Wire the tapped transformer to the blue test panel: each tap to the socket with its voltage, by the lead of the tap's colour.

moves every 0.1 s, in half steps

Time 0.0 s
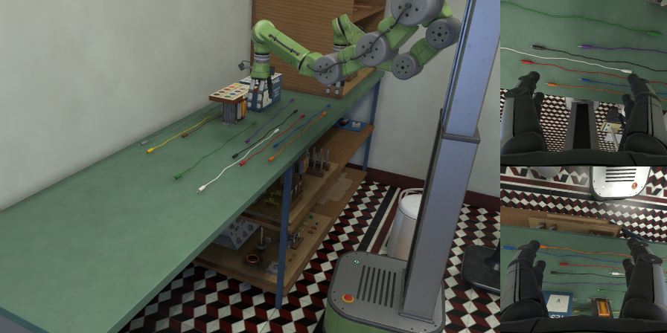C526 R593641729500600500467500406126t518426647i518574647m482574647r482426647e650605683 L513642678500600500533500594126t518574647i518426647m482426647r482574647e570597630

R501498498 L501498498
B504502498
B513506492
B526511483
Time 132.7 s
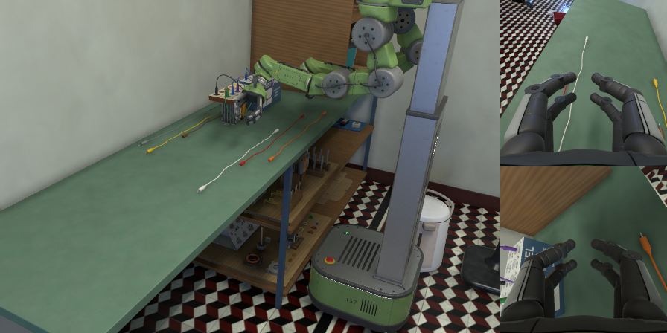C526 R570660779507559580566557452022t518481646i518519646m482519647r482481646e642630737 L498652657467557425406485529021t518519647i518481647m482481646r482519647e583618663

hold
B500502500
B500509500
B500519500
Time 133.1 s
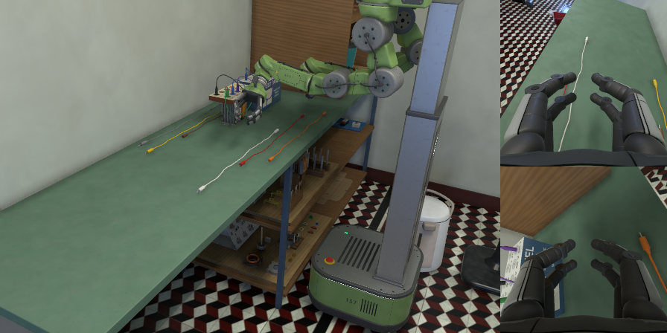C526 R570660778507560580566557451022t518481646i518519646m482519647r482481646e642630736 L498652656467557425406484529021t518519647i518481647m482481646r482519647e583618662

B500529500
B500539500
B500547501
B500554501
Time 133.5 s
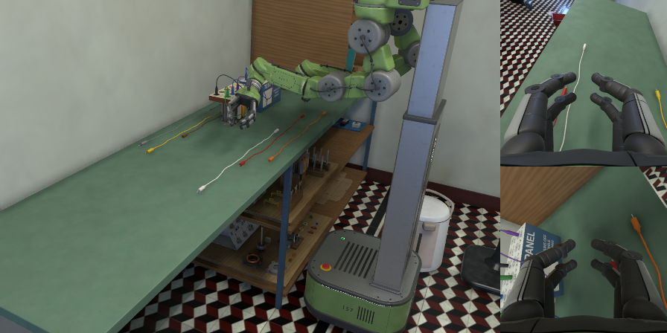C526 R563660764507560580566557452022t518481646i518519646m482519647r482481646e635630722 L490652643467557425406484529021t518519647i518481647m482481646r482519647e576618648

B500559500
B500564500
B500565500
B500566501
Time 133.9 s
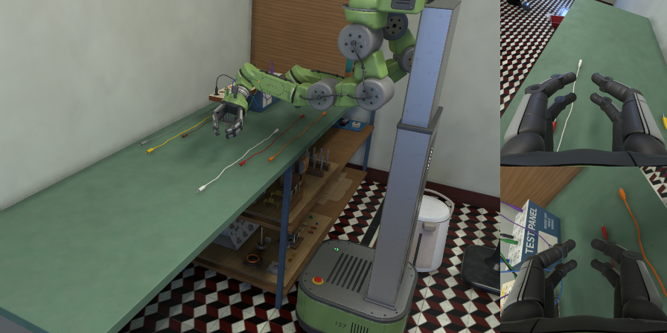C526 R551660741507560580566557452022t518481646i518519646m482519647r482481646e623630699 L479652619467557425406484529021t518519647i518481647m482481646r482519647e564618625

B501565501
B501563501
B500559500
B500553500
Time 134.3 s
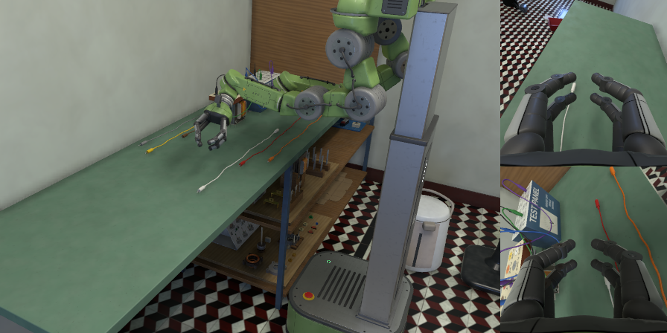C526 R540660720507559580566557452022t518481646i518519646m482519647r482481646e611630676 L468652598468557425405484529021t518519647i518481647m482481646r482519647e552618602

B500545500
B500537500
B500528500
B500518500
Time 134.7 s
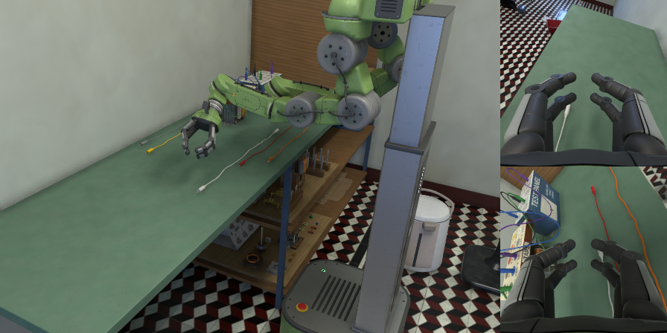C526 R531660702507559580566557452022t518481646i518519646m482519647r482481646e603630661 L459652580468557425405484529021t518519647i518481647m482481646r482519647e545618587

B500508500
hold
hold
hold
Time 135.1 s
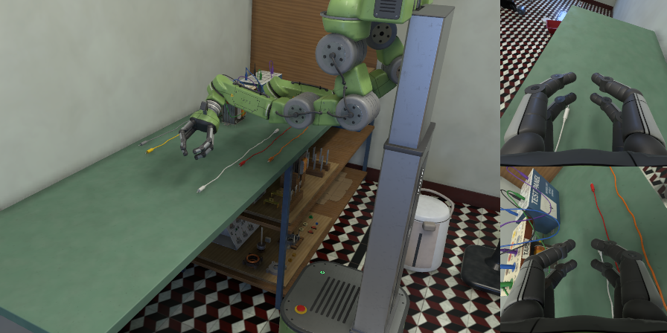C526 R530660701507560580566557452022t518481646i518519646m482519647r482481646e602630660 L458652579468557425406484529021t518519647i518481647m482481646r482519647e544618586

hold
hold
R499506506503500477500 L502512486495504496500
R499516517506502457500 L502522475490510493500e514526489
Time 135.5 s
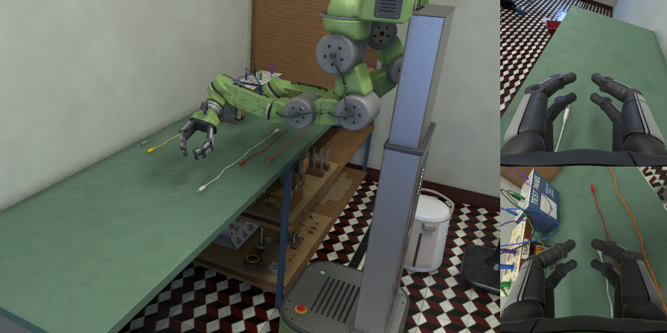C526 R530660702510558581569554452022t518481646i518519646m482519647r482481646e601629659 L458653578467557424406486530021t518519647i518481647m482481646r482519647e544619585

R499524522508502447500 L503530473488512492500e517532486
R498526519508500447500 L503532473488512492500
R498532519509500445500 L503530473490512493500
R497540516506500446500 L505532474490510493500
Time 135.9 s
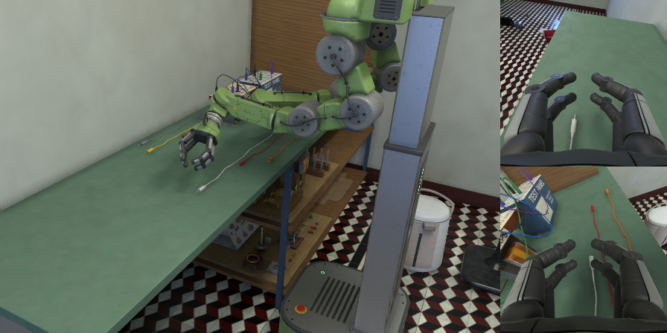C526 R530666706532545584585526454022t518481646i518519646m482519647r482481646e587627659 L458659573464552423408494539021t518519647i518481647m482481646r482519647e548624582

R498544514507500449500 L503532477490510493500
R498542514507500455500 L503532479490510493500
R500526511504500471500 L503520488
hold
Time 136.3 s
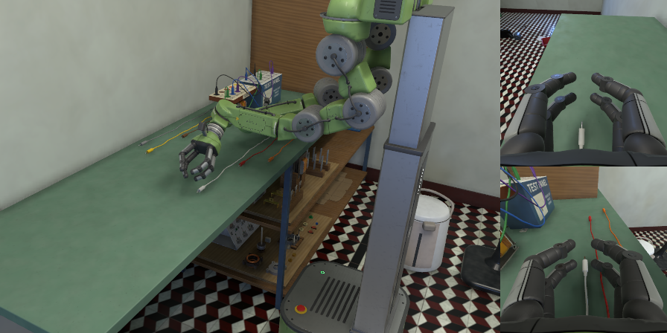C526 R529673709544529585589500454022t518481646i518519646m482519647r482481646e574626659 L458666568461549422410500544021t518519647i518481647m482481646r482519647e550627580

R504500500 L503498499
hold
hold
hold
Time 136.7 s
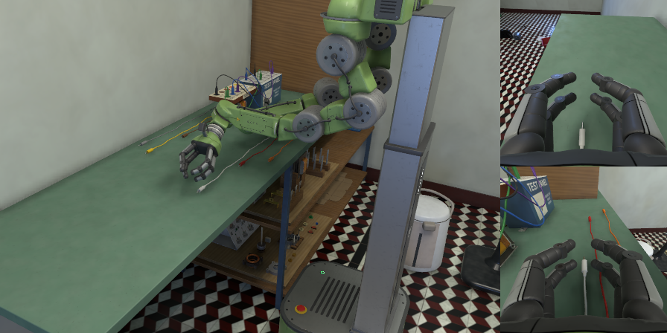C526 R530673709544529585589500454022t518481646i518519646m482519647r482481646e574626659 L459665568461549422410500544021t518519647i518481647m482481646r482519647e550627580

L499498502
R502500501
R502500501
hold
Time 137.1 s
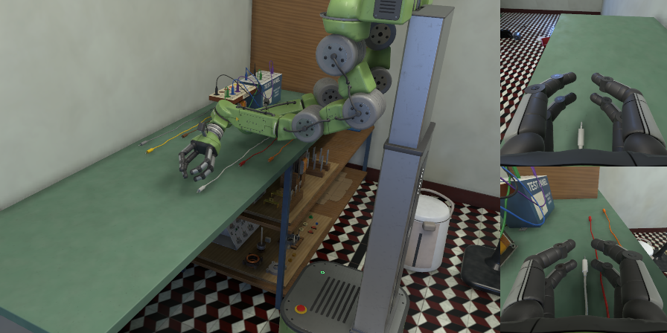C526 R530673709544529585589500454022t518481646i518519646m482519647r482481646e574627659 L458665569461549422410500544021t518519647i518481647m482481646r482519647e550627581

hold
R506522507
R508544512
R507546510
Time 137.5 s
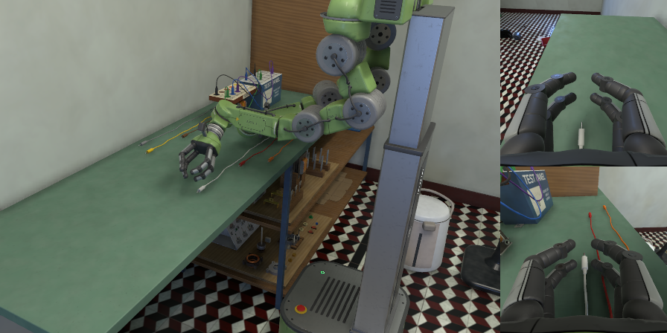C526 R530678711544529585589500454022t518481646i518519646m482519647r482481646e573629659 L458665568461549422410500544021t518519647i518481647m482481646r482519647e550627580

R505532504500498500500
R504516502
hold
Rt500505500i500495500m500495500r500504500
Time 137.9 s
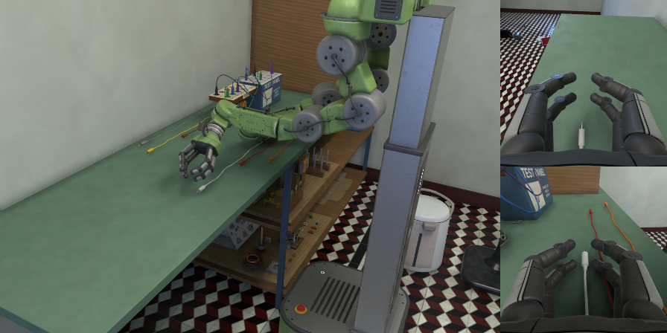C526 R531682711543529585589500455022t518481646i518519646m482519646r482481646e573631659 L458665568461549422410500544021t518519647i518481647m482481646r482519647e550627580

hold
Rt500505500
Rt500505500i500495500m500494500r500505500
Rt500505500i500495500m500493499r500506500
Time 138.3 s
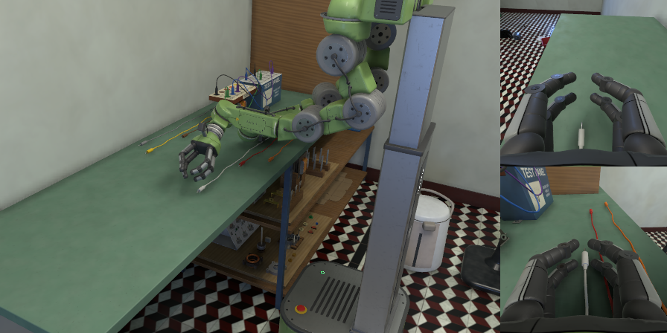C526 R530682711543529585589500455010t518488647i518513647m482519648r482483647e573631659 L458665568461549422410500544021t518519647i518481647m482481646r482519647e550627581

Rt500505500i500495500m500493499
Rt500505500i500495500m500492499r500507499
Rt500505500i500495500m500492499r500507499
Rt500505500i500495500r500507499
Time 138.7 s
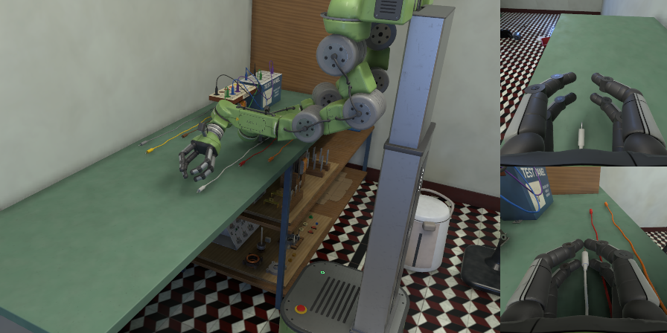C526 R530682711543529585589500455000t518493647i518508647m482516648r482489647e573631659 L458665568461549422410500544021t518519647i518481647m482481646r482519647e550627581

Rt500505500i500495500m500492499r500506500
Rt500497500i500502500r500501500
Ri500502499m500491498r500501499
Rm500490497
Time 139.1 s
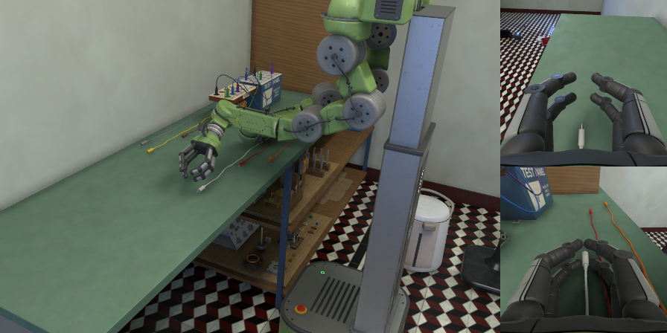C526 R531682711544529585589500455001t518492647i518509647m482516648r482490647e573631659 L458665568461549422410500544021t518519647i518481647m482481646r482519647e550627581

Rm500489497
R503498503499500502500t500499500m500488496
R501484503498502504500m500487496r500502499
R500472500496504509500m500489496r500503499
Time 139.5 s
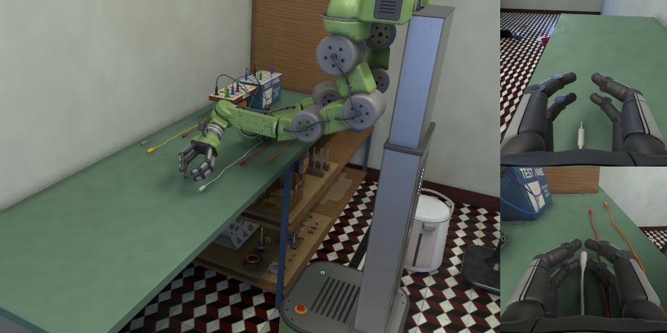C526 R530680711544530585589500454003t518490647i518510647m482510647r482486648e574631660 L458665569461549422410500544021t518519647i518481647m482481646r482519647e550627581

R502468496494508515500m500490496r500505498
R503472493492514518500r500507498
R501474492489516524500r500508498
R501478492489518526500r500509497
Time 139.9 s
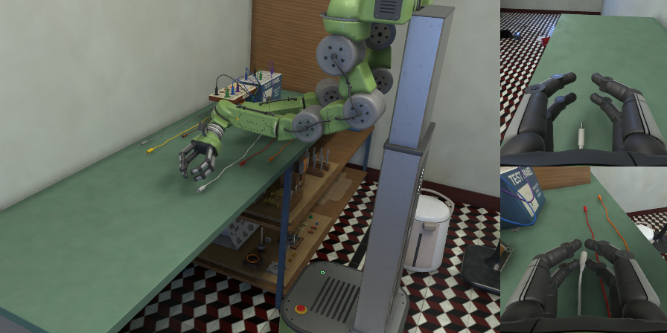C526 R531675710546543578583510446003t518490647i518510647m482510647r482486648e576627660 L458665568461549422410500544021t518519647i518481647m482481646r482519647e550627580

R501478492488518527500r500510497
R499478493488520527500r500511496 L509502515495502502500
R500478491488520527500 L522510538488502508500
R501480492489518526500m500491496r500512496 L531518553483502510500
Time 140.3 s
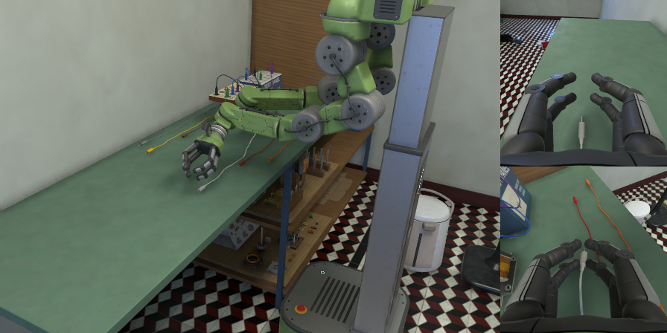C526 R530671707546558567572520434003t518490647i518510647m482510647r482486648e577625662 L461667573459543420411500545021t518519647i518481647m482481646r482519647e550627581

R501480492487518525500r500513495 L532526556481502509500
R501480492487518525500r500513495e510478507 L529530552483502508500
R501480492486518527500m500491495r500513495e513478506 L527534547485500509500
R501484492490514522500r500514495e511486505 L520528533489500506500
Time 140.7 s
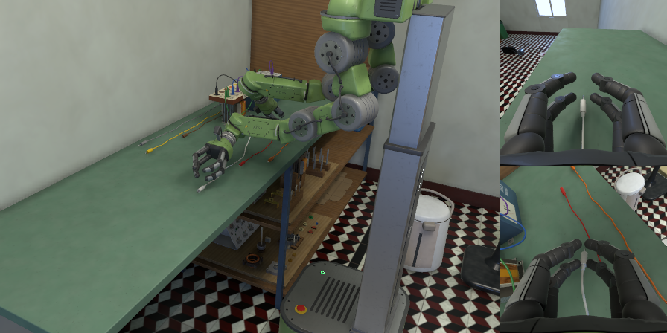C526 R530667706541572555559525423003t518490647i518510647m482511647r482488647e580621663 L467673584456531415411500546021t518519647i518481647m482481646r482519647e549629587

Rm500490495 L511514516
R501496498499502502500r500514494
Rm500488495
hold
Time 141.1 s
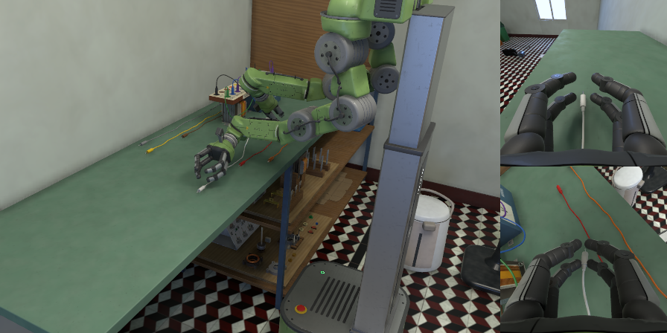C526 R530667705541574554557526422003t518490647i518510647m482512647r482489647e581620663 L467674585456529415411500546021t518519647i518481647m482481646r482519647e548630588

Rm500487495r500514494
L503502499
L499522493
R503500499m500486495 L495542487500498500500
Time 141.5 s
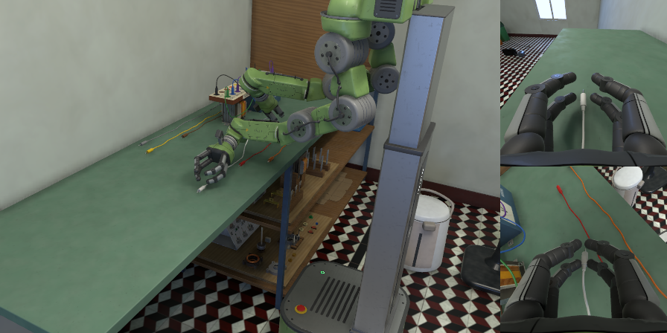C526 R530667705541574554557526422003t518490647i518510647m482512647r482489647e581620663 L467677584456529415411500546021t518519647i518481647m482481646r482519647e548631588

L495544487
Rm500485494r500515493 L498532495
L501516498
Rm500484494 L503506499
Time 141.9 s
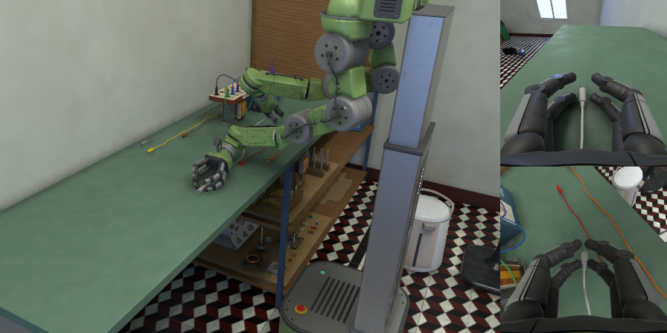C526 R530667705541574554557526422003t518490647i518510647m482512647r482489647e581620663 L466682583456529415411500545021t518519647i518481647m482481646r482518647e546633589

Rr500515493 Lt500497500i500503500m500502500r500497500
Lt500495500i500505500m500504500r500495500
Rm500483493 Lt500495500
Rr500516493 Lt500495500i500505500m500505500r500494500
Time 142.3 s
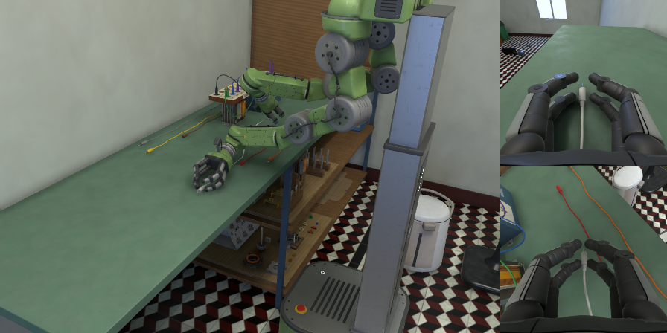C526 R530667705541574554557526422003t518490647i518510647m482512648r482489647e581620663 L466682583456529415411500546013t518514647i518485647m482480647r482517647e546633589

Rm500482492 Lt500495500i500505500m500506499r500493499
Lt500495500i500505500m500507499r500493499
Lt500495500i500505500m500507499r500492499
Rm500481491r500516492 L504506495501498498500t500495500i500505500m500506500r500492499
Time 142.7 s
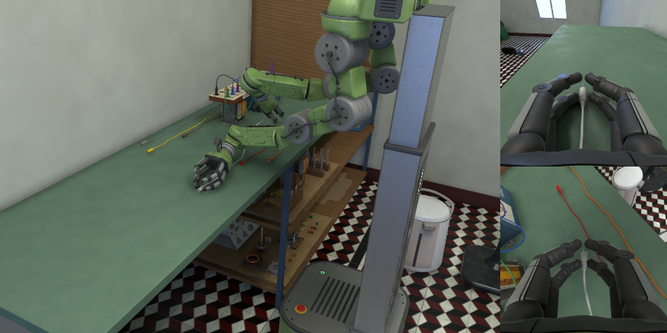C526 R530667705541574554557526422003t518490647i518510647m482512647r482489647e581620663 L465682583456529415411499546001t518508647i518491647m482486647r482515648e546633589

Lt500495500i500505500m500505500r500492499
Rr500517492 Li500505500m500505500r500491498
Rm500481491 Lt500503500i500498500m500503500r500494498
Rm500480491 Li500498499m500503499r500494497
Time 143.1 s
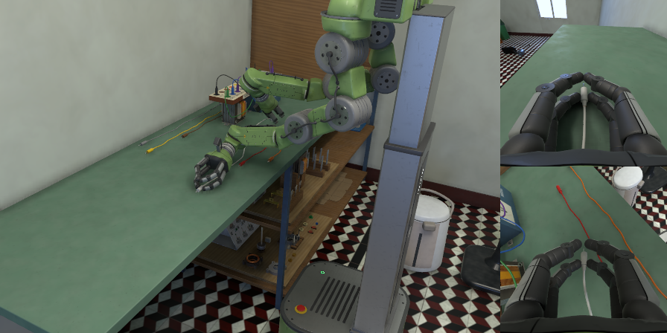C526 R530667705541574554557526422003t518490647i518510647m482511647r482489647e581620663 L466682583456529415411499545000t518507647i518492647m482489647r482514649e546633589

Lr500493497
Rr500518492 Lm500503499r500492497
R500498500499500502500m500480490 L504504495m500503499r500491497
R502494501499502508500m500479490 L504490500503498499500r500490496
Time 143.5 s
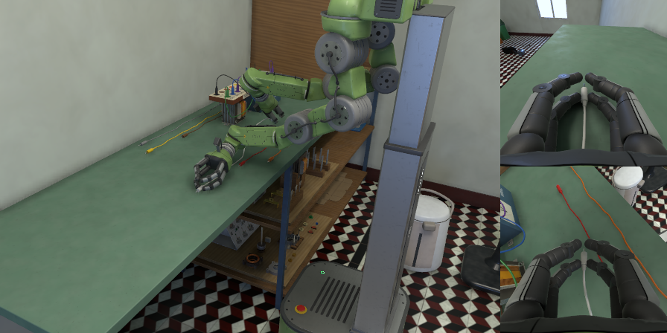C526 R530667705540574554557526422003t518490647i518510647m482511647r482489647e581620663 L466682583457529415411499545002t518509647i518491646m482489647r482514648e546633589

R505490504497506516500 L507476505507496499500r500489496
R507488505497506523500r500519492 L508464521515494500500m500504498r500490496
R507488505497506523500 L510464537523490502500m500506498r500490496
R507488505497506523500m500479490r500519491 L509466548529486504500
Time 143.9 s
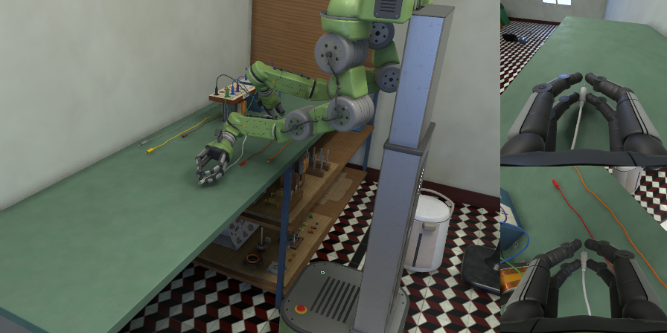C526 R530665706531581550549532419003t518490647i518510647m482511647r482489647e586623664 L467676589461540417408493540003t518509647i518490647m482487648r482511647e546630590

R504490506497506523500r500520491 L508468552533484504500m500508497
R504490506497506521500m500478489 L509470554536484503500r500491497
R503490503496506518500 L509474550533486504500m500509497
R504494502497504512500 L506484531521490503500m500510497r500490497
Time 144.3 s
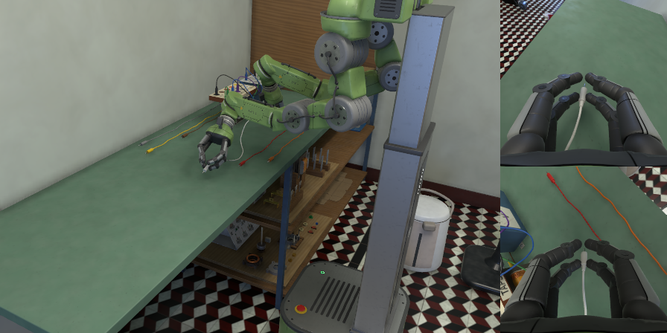C526 R530663707521586547540536416003t518490647i518510647m482511647r482489647e591626664 L469671600468558425405483527003t518509647i518490647m482487648r482511647e544626593

Rr500521490 Lm500510496r500490496
L502498501503500499500m500511496
R500498500m500477489 Lm500512496
hold
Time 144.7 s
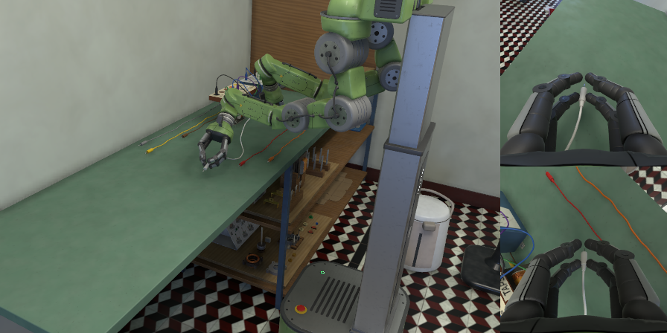C526 R530663708520586547540536416003t518490647i518510647m482511647r482489647e592626664 L469670600469559426405483526003t518509647i518490647m482487648r482511647e544625593

R503498499r500522490 Lm500513495
Rm500477488r500522489
L503500497m500513494r500489495
Rr500523489 Lm500514494
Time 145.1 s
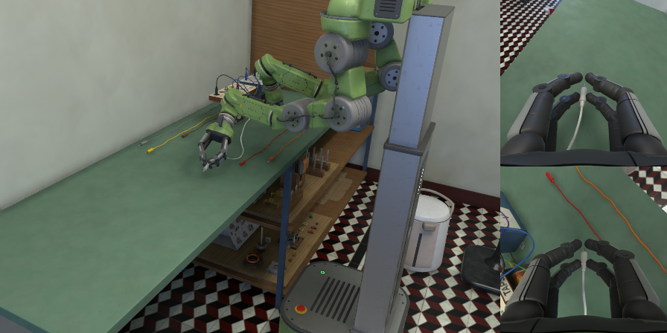C526 R531663708520586547540536416003t518490647i518510647m482511647r482489647e592626664 L469670600469559426405483526003t518509647i518490647m482488647r482511647e544625593

hold
Lm500514494r500488495
Rm500476488 Lr500487495
hold
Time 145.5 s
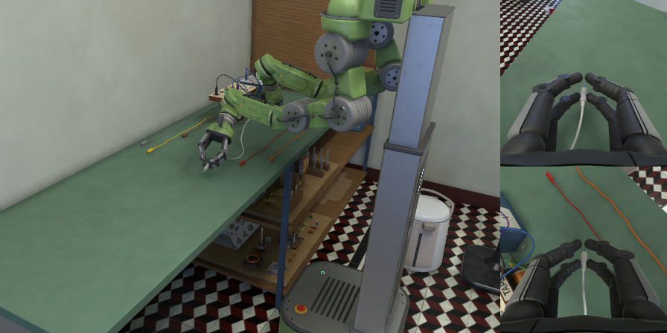C526 R531663707520586547540536416003t518490647i518510647m482511647r482489647e592626664 L469670600469559426405483526003t518509647i518490647m482489647r482511647e544625593

R502498501499502506500m500476487r500524488 L504494511508496501500m500515494r500487494
R503494503498504514500 L508484532521490503500r500486494
R505490504497504521500 L509474548531486505500
R505488504497506521500 L511472553535486505500m500515493
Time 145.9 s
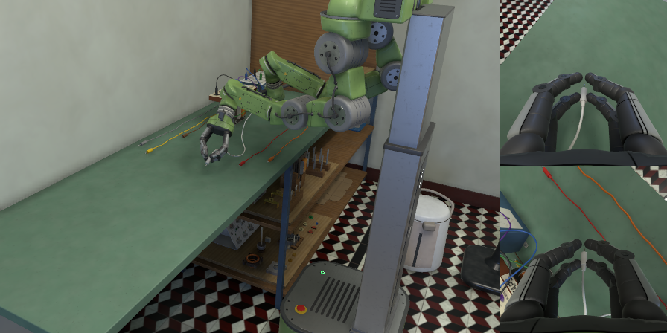C526 R531662708512588545534539414003t518490647i518510647m482511647r482489647e595628664 L471667607472570434404477516003t518509647i518490647m482489647r482511647e543623594

R505490504497506523500r500525488 L511474553536484503500m500516493
R503490503497506523500m500475487 L511474553536484503500r500485493
R505490504497506523500r500525487 L511474553536484503500
R503490503496506520500 L511474553538484504500m500516493r500484493
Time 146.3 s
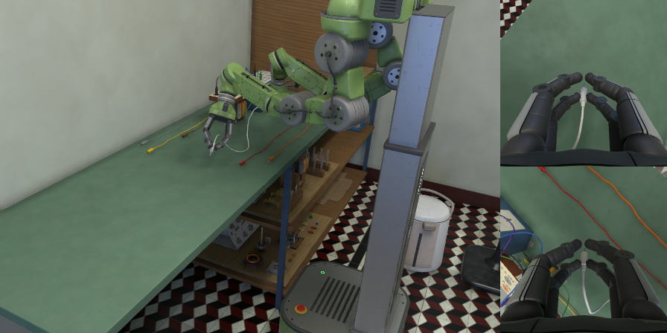C526 R531660709500591542523541412003t518490647i518510647m482511647r482489647e599632663 L473663619477584451404473499003t518509647i518490647m482489647r482511647e542620596

R502490505496506520500 L511474553538484504500
R504490506497506523500r500526487 L513476554536486503500m500517493
R505492504498504519500 L510482542527488503500
Rm500475486 L506490520514494502500r500483492
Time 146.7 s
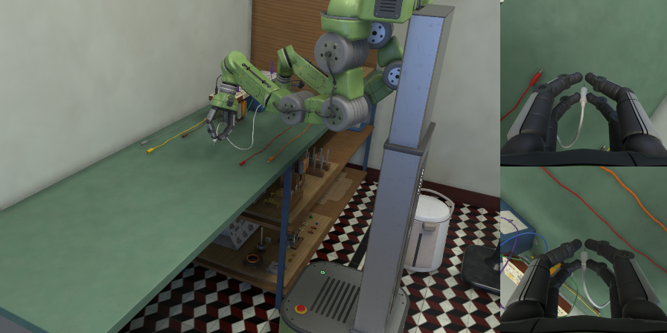C526 R531659710489591541515542410003t518490647i518510647m482511647r482489647e603635662 L475659630479592468405473484003t518509647i518490647m482489647r482511647e541620596

R501498498r500526486
Rm500474486 L501500498m500518492
Rr500527486 Lr500482492
hold
hold
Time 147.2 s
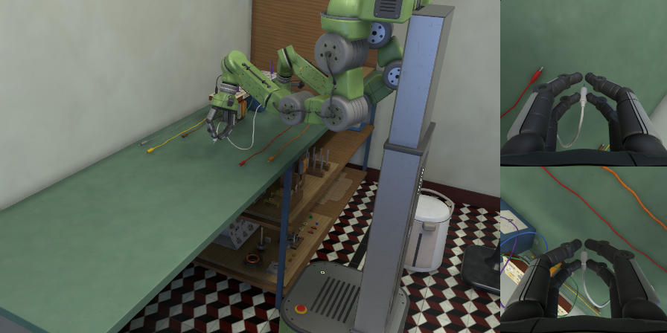C526 R531659710489591541515542410003t518490647i518510647m482511647r482489647e603635662 L475659630479593469405473484003t518509647i518490647m482489647r482511647e541621596

B500497500
Lm500519491r500481491 B500490500
Rr500528485 B500478499
Rm500473485 B500466498
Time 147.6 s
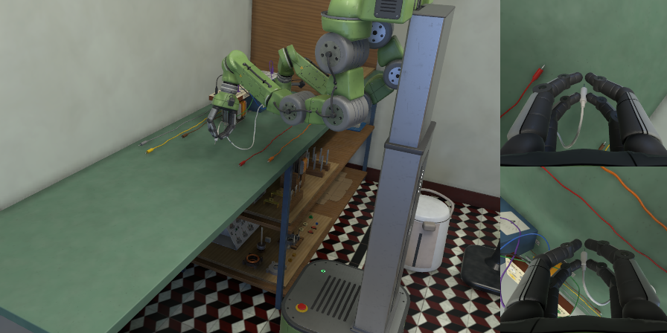C526 R532658713489590541515542411003t518490647i518510647m482511647r482489647e605635666 L476659632479593470405473484003t518509647i518490647m482489647r482511647e543621600

Lr500480491 B500455498
Lm500520491 B500447498
B500441498
Lr500480490 B501439498
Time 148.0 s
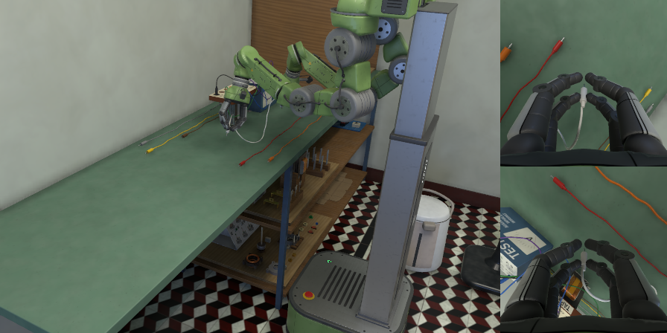C526 R543659733489591541514542410003t518490647i518510647m482511647r482489647e615635685 L487659653478593469405473484003t518509647i518490647m482489647r482511647e552620619

Lr500479490 B501439498
Rr500529484 Lm500520490 B500442498
Lm500521490 B500447498
Rm500472485 B500454498
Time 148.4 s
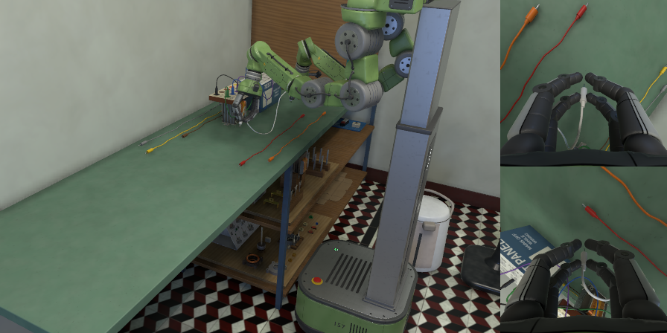C526 R555659756489591541514542410003t518490647i518510647m482511647r482489647e627635706 L498659676478593469405473485003t518509647i518490647m482489647r482511647e563621641

Lr500478490 B500463498
B500475499
Rr500530484 Lr500478489 B500488499
Rm500472484 Lm500522490
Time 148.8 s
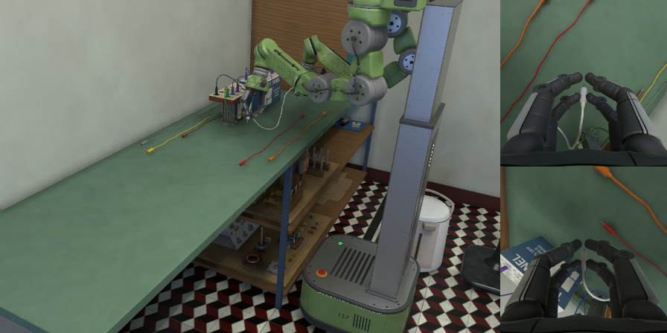C526 R561659767489591540513542410003t518490647i518510647m482511647r482489647e632635717 L504659687478592469405472485003t518509647i518490647m482489647r482511647e569621652

Rr500530483 Lr500477489
Lm500522489
hold
Rm500471484 Lr500477488
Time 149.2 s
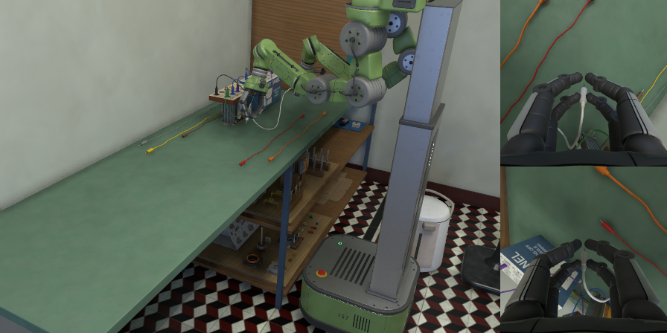C526 R560658765490591541513542410003t518490647i518510647m482511647r482489647e632635716 L503659686478593470405473485003t518509647i518490647m482489647r482511647e568621651

Rr500530483
Lm500523489
Lr500476488
Rm500471483
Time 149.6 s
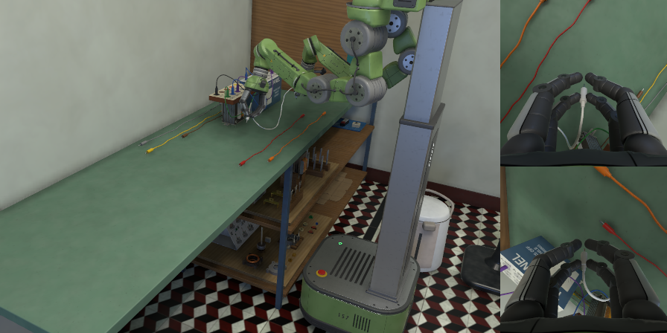C526 R560659766490591541513542410003t518490647i518510647m482511647r482489647e632635717 L503659687478593469405473485003t518509647i518490647m482489647r482511647e569621652

Rr500531482 Lm500523488
hold
Rm500470483 L502498501
R493480510501506503500 L511484516508494508500m500524488r500475487
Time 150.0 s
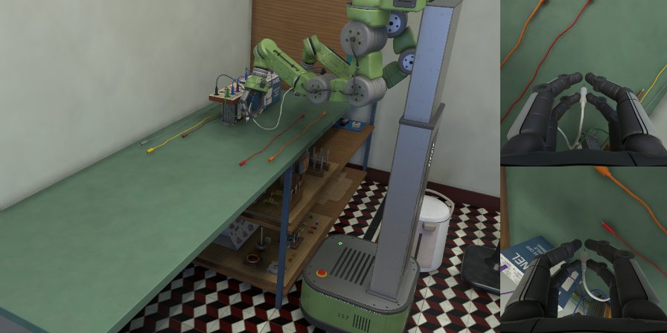C526 R560659766490591541513542410003t518490647i518510647m482511647r482489647e632635717 L503659686478593469405473485003t518509647i518490647m482489647r482511647e568621652

R481452524504514506500e484494506 L521464538518486514500e514496502
R471434535506520507500e476490509 L525450553526482520500e518494504
R468428538506522507500 L528448556527482523500
R468430538502522505500 L529450557527480523500
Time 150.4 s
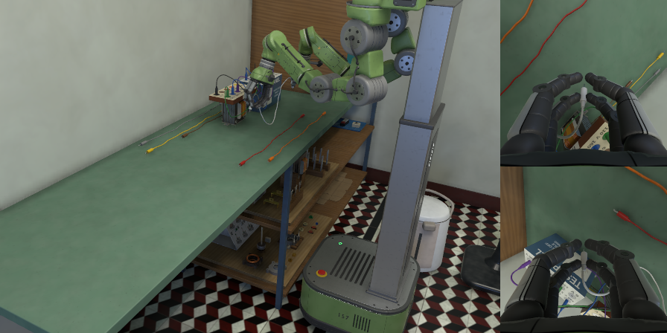C526 R555647772491589545500545411003t518490647i518510647m482511647r482489647e623630720 L507650696469593481412464470003t518509647i518490647m482489647r482511647e572620652

R468434538501520507500m500470482r500532482 L527450558525480522500m500524487r500474486
R468442538496516509500 L526450560525480522500m500525487
R466450537491512511500m500469482r500532481 L527450558525482522500
R466458537484506512500 L527452558526482520500
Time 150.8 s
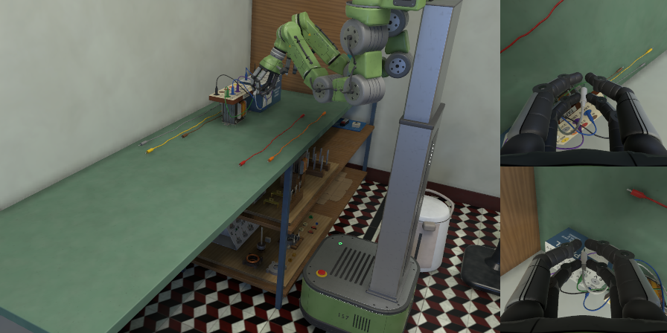C526 R548635780491590543487542410003t518490647i518510647m482511647r482489647e612622727 L512640709456589492424458451003t518509647i518490647m482489647r482511647e575622656

R465462539478504514500 L523452561526480520500
R465466539476502515500 L516456568526480511500r500473486
R465468539476502515500 L505462577523482502500
R465470539474502515500 L492470586523484488500
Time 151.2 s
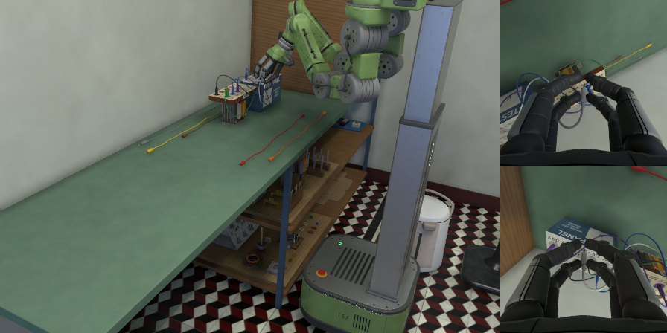C526 R541629787484594530482527405003t518490647i518510647m482511647r482489647e603614737 L515632721448586500435460436003t518509647i518490647m482489647r482511647e575620665

R462470540474500515500 L484476596521484477500m500526486r500473485
R463476538476500514500m500468481 L479478598519484471500
R464484537479502513500 L476478599520484470500
R466500533484502511500r500533481 L473486591521486472500
